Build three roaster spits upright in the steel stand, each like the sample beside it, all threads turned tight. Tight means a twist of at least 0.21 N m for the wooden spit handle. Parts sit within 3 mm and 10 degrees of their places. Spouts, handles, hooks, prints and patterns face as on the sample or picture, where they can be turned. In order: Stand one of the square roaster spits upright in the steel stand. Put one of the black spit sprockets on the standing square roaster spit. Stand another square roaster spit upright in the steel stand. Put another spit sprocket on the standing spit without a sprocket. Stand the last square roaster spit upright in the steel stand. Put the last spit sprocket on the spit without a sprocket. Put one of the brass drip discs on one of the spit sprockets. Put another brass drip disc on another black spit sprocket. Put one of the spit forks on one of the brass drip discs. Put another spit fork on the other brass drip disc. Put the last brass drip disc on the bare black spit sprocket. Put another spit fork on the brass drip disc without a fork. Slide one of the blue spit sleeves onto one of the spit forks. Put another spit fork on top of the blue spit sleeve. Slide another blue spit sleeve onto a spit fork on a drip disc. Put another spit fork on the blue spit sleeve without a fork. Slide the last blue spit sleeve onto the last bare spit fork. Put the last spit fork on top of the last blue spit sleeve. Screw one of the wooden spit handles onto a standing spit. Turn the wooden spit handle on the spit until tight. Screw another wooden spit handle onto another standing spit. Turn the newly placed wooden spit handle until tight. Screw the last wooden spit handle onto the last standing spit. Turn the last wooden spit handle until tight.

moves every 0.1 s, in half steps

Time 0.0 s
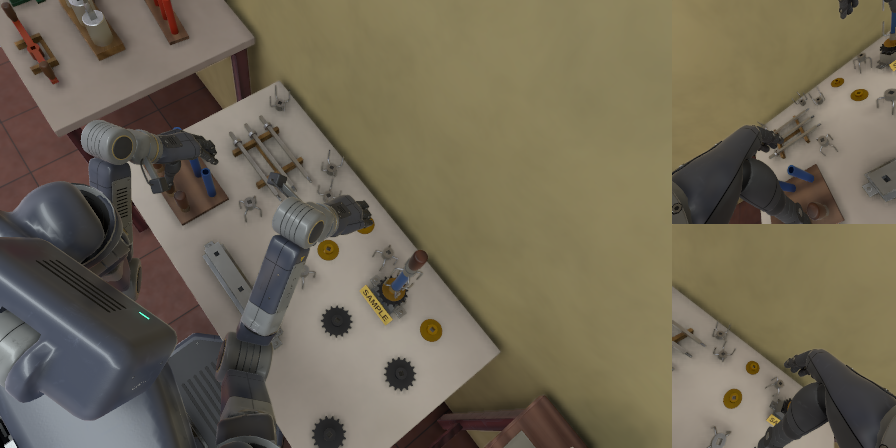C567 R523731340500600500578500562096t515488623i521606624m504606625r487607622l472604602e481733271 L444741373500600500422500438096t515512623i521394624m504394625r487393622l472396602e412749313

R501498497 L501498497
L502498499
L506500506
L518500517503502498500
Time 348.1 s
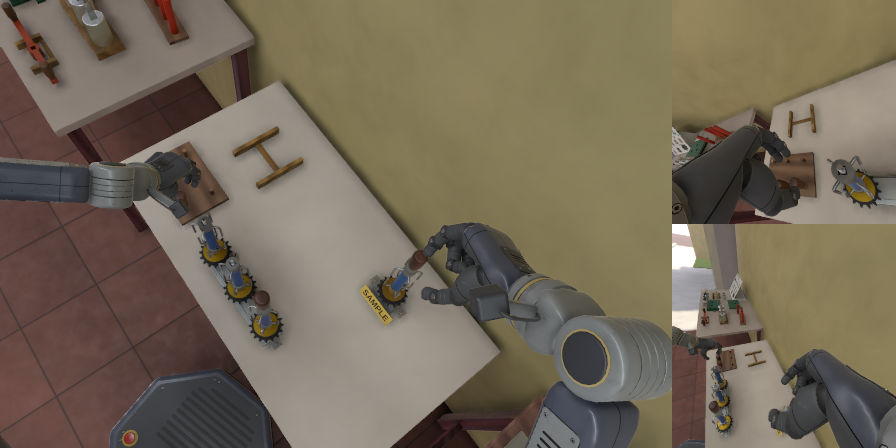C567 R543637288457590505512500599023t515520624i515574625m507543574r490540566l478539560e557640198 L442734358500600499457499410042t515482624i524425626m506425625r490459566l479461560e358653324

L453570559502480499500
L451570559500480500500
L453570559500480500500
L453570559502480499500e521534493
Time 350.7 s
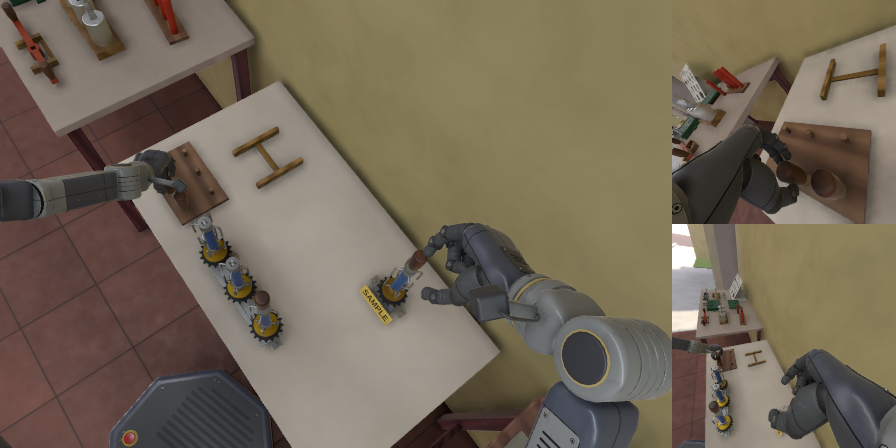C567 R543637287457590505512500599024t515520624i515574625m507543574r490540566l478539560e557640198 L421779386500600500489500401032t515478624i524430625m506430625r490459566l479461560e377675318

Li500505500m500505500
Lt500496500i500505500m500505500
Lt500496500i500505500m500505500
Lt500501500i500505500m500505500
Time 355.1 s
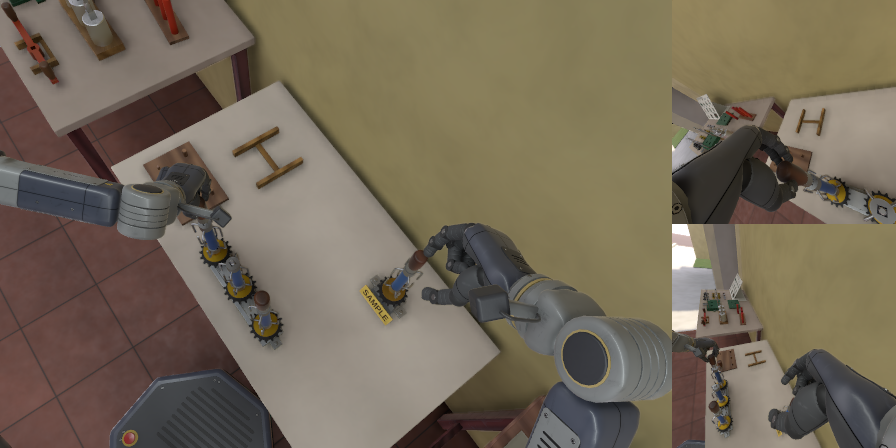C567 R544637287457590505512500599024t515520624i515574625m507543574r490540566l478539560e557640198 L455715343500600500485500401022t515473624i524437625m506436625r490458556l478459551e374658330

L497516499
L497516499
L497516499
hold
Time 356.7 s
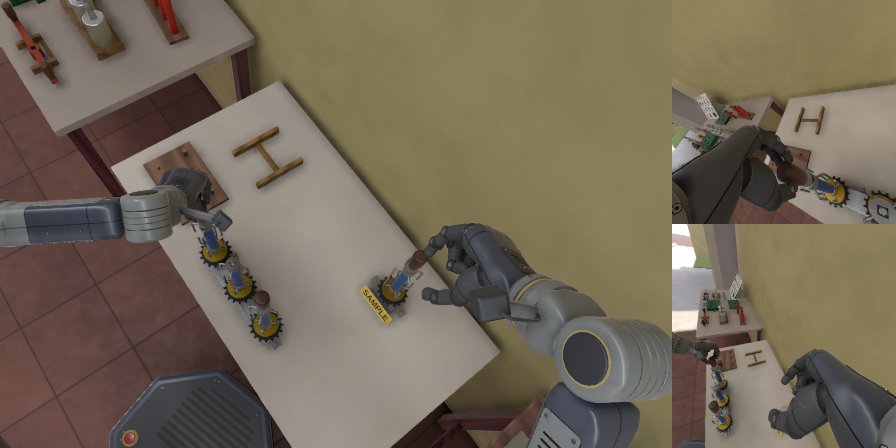C567 R544637287457590505512500599024t515520624i515574625m507543574r490540566l478539560e557640198 L456719343500600500482500402022t515473624i524437625m506436625r490458556l478459551e373678313

L497498499500550500500
L497498499500574500500
L497500497500592500500e430406537
L495500497500596500500
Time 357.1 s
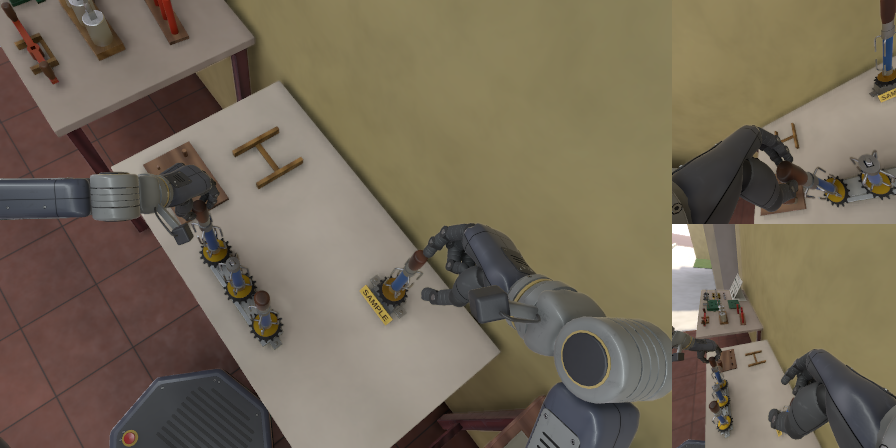C567 R543637287457590505512500599024t515520624i515574625m507543574r490540566l478539560e557640198 L455719342499600501430500429022t516473624i524437625m506436625r490458556l478459551e360664318

L497500497497592499500
L499500498497576499500
L498500501499556498500
L498500501500544500500
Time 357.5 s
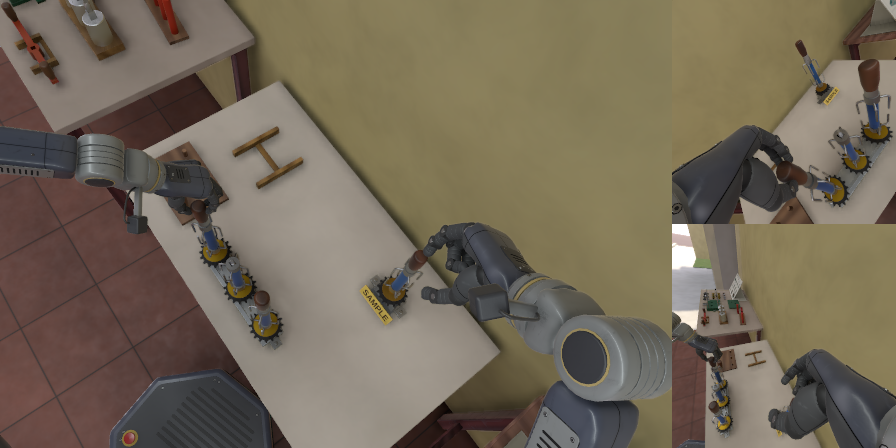C567 R544637288457590505512500599023t515520624i515574625m507543574r490540566l478539560e557640198 L455719342500600500404500473022t516473624i524437625m506436625r490458556l478459551e357638330

L498498501500540500500e532430534
L498500501500542500500e514488510
L497500499500548500500e496550489
L499500496500552500500e491580478
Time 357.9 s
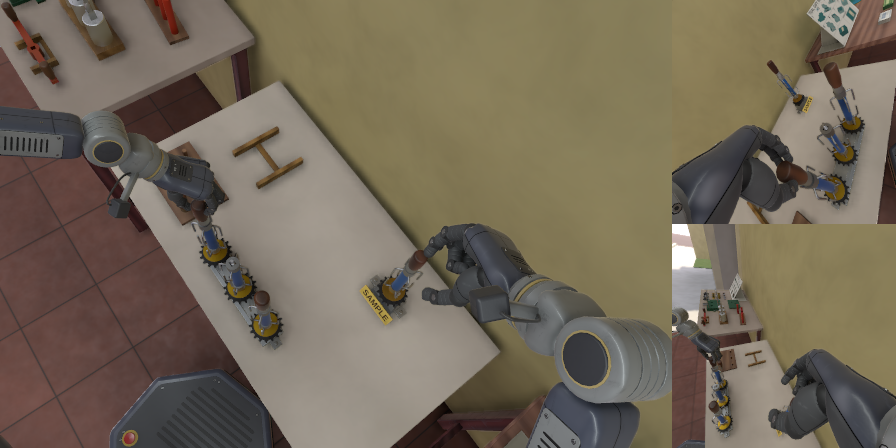C567 R544637287457590505512500599024t515520624i515574625m507543574r490540566l478539560e557640198 L455719343500600500400500507022t516473624i524437625m506436625r490458556l478459551e360634333

L499498496500556500500e507582481
L497500499500564500500
L499500498500580500500
L499500498500596500500
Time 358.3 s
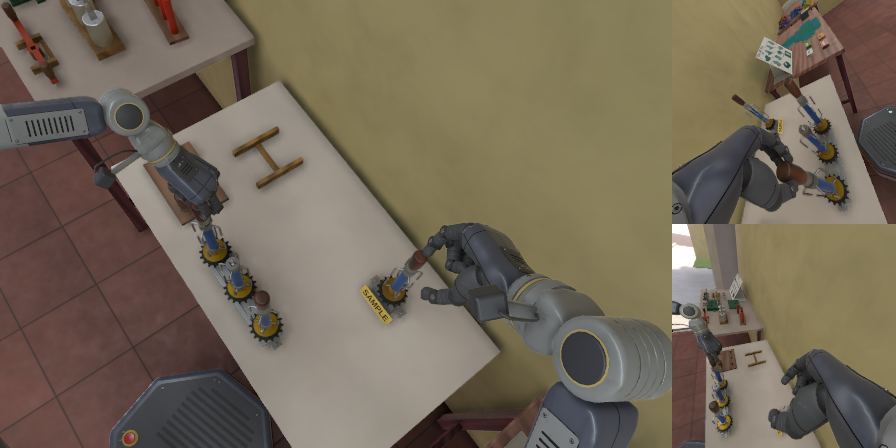C567 R543637287458590505512500599024t515520624i515574625m507543574r490540566l478539560e557640198 L455719343500600500418500557022t516473624i524437625m506436625r490458556l478459551e365647332

L499500498500602500500e592494545
L499500498501602502500
L499500498503602501500
L497500499502602499500e603482527
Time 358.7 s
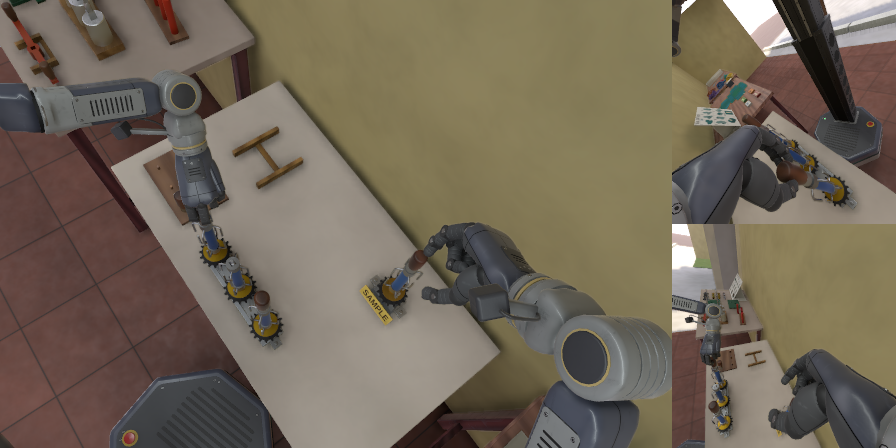C567 R544637288457590505512500599023t515520624i515574625m507543574r490540566l478539560e557640198 L455719342501600500482501598022t516473624i524437625m506436625r490458556l478459551e385646340

L496500499501602502500e605468522
L497500499503602501500e603466516
L499500498502600499500
L497498499500594500500t499483496i498508498m500509496r499499500l500499500e569482499
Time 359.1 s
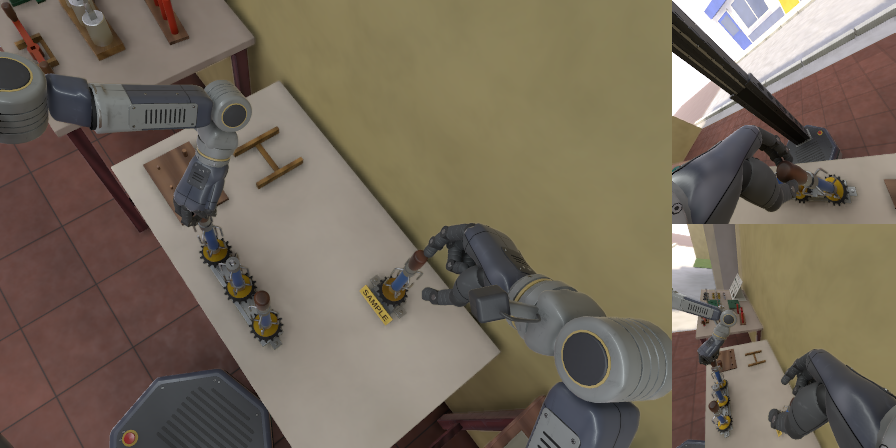C567 R544637287457590505512500599024t515520624i515574625m507543574r490540566l478539560e557640198 L455719342500600500555500583022t516473624i524437625m506436625r490458556l478459551e405640343

L498498501501576502500
L497500499500552500500
L497500499500524500500
L497498499502506499500
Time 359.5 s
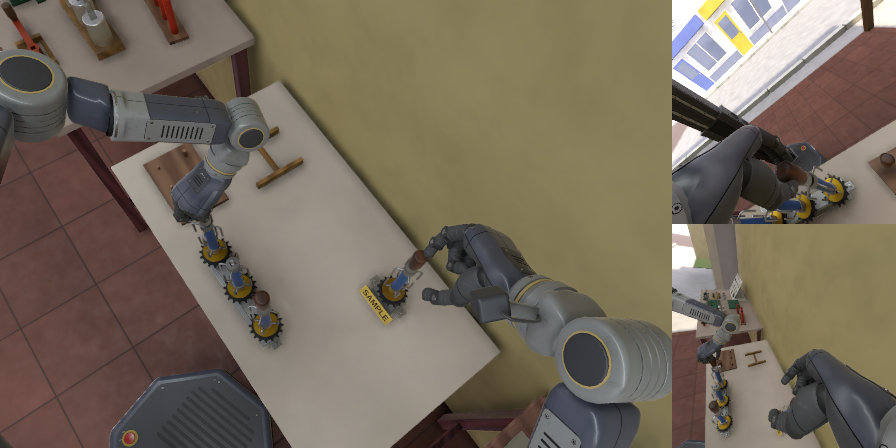C567 R544637287457590505512500599024t515520624i515574625m507543574r490540566l478539560e557640198 L455719342500600500579501561022t516474624i524437625m506437625r490457556l478458551e412638343

hold
L496500499500500500500
L497500499
hold
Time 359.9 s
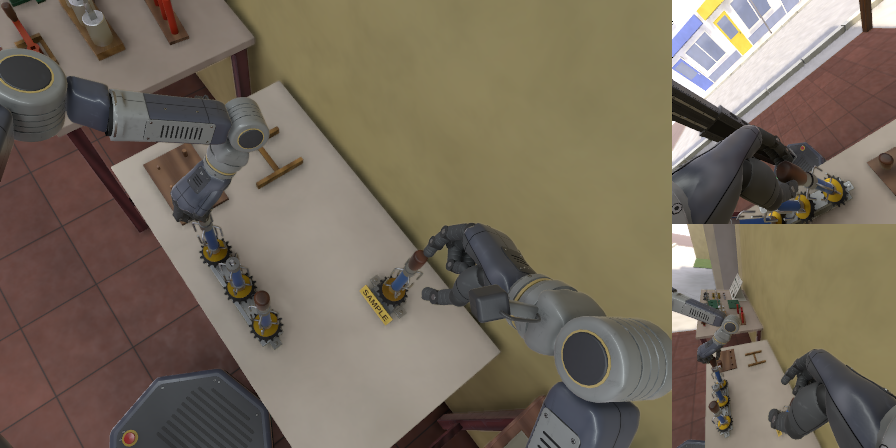C567 R544637287457590505512500599024t515520624i515574625m507543574r490540566l478539560e557640198 L455719343500600500579500561022t515474624i524437625m506437625r489457556l478458551e412638343

Lt499490498i499505499m500505498
L497500499500498500500t500498500i500501500m500501500
L497500499500490500500t500501500i500499500m500499500
L497500499500468500500t500502500i500497500m500498500e490502501
L498500501500444500500t500503500i500496500m500497500
